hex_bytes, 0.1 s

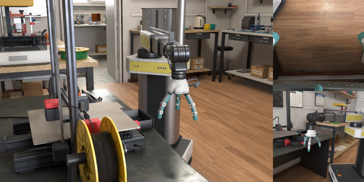R 170 408 1151, 0 100 0, -14 0 -99, 142, tips 0 -82 147, 71 41 147, -71 41 147. Camera 442, 0 26 96, 100 0 0

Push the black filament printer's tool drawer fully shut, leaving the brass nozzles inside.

7FF7FE7F9800800800000800800800800800800800800800
